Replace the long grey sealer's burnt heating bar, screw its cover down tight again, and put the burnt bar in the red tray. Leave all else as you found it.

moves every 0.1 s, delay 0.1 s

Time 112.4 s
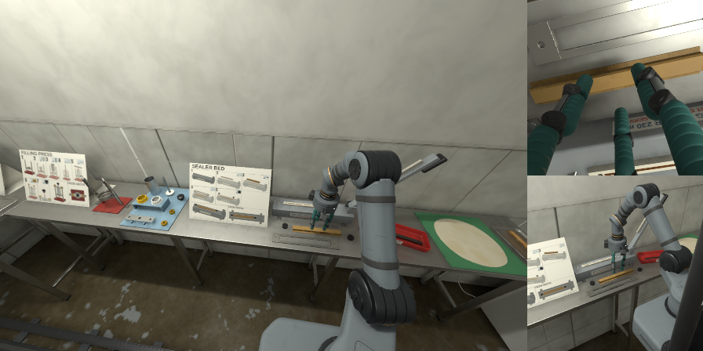C539 R566680376500600500409500459050e568566333

R500508501
R500517501
R500522500
R500522500
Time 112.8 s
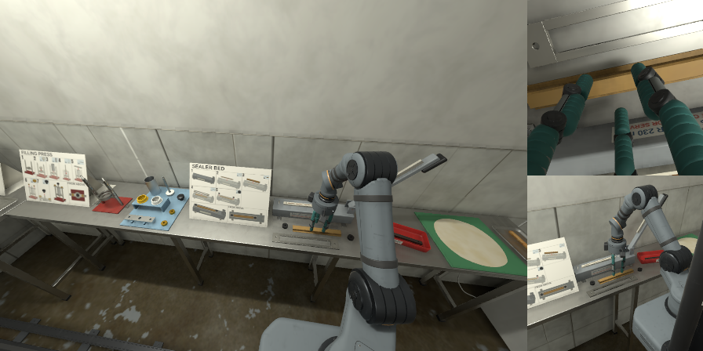C539 R566686376500600500409500459050e568569336

R500517500
R500510500
R500504500
hold
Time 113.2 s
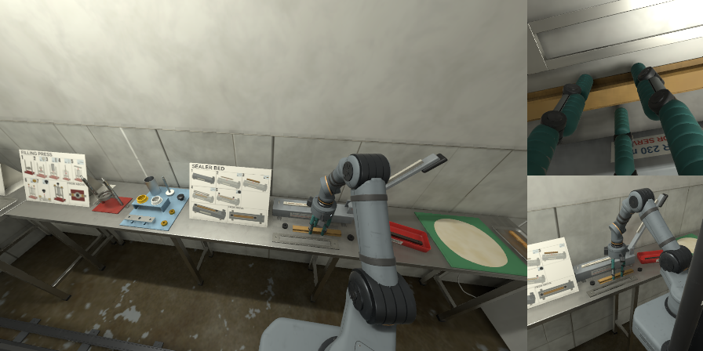C539 R566691376500600500409500459050e568572339

hold
R500500500500501500481
hold
hold
hold
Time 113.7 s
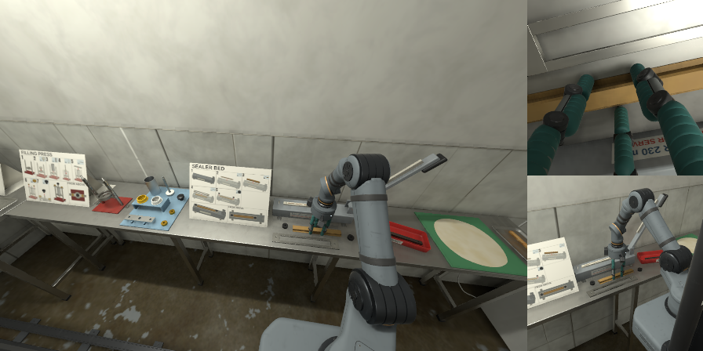C539 R566691376500600500408500460041e568572339

hold
hold
R500498500500500500494
R500489500
